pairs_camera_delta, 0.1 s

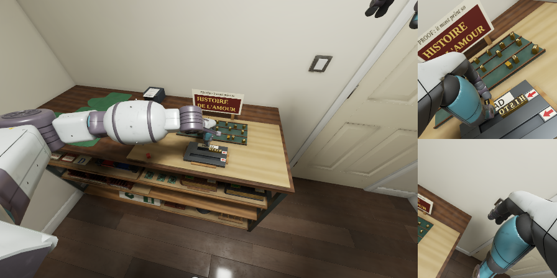R 395 -269 308, 0 68 74, 20 -72 66, 119, tips 21 -14 152, 30 130 154, 6 130 155. L -1 10 730, 2 68 74, -31 70 -64, 2, tips 22 -43 153, 24 -75 154, 9 -56 78. Base. Head 12 47. Camera 627, 0 -68 -74

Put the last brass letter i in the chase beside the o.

R: position x=+0 y=+0 z=+1 rotation rx=+0.0 ry=+0.0 rz=+0.0 | L: position x=-7 y=+12 z=-7 rotation rx=+0.0 ry=-5.5 rz=-5.2 grip=-2 thumb thumb_x=+2 thumb_y=-10 thumb_z=-3 index index_x=+1 index_y=+10 index_z=-3 middle middle_x=+0 middle_y=+0 middle_z=+0 | base forward=+0 left=+0 turn_left=+0.0
